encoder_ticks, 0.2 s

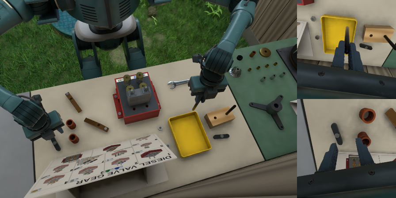R joints 85 58 -92 102 -93 85 -152, 456 -290 98, -2 0 -100, -27 96 1, 38. L joints 99 49 -92 96 -87 90 -140, 502 247 200, 8 0 -100, 11 99 0, 9. Torso joints 396. Base. Camera 754 -57 881, -40 17 -90, 28 96 5
3017,2711,1002,3205,991,3018,317,38,3177,2610,996,3140,1059,3076,457,9,396,0,0,2048

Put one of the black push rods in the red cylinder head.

2965,2730,986,3161,958,2954,237,38,3184,2562,1008,3193,1069,3088,582,0,396,0,0,2048
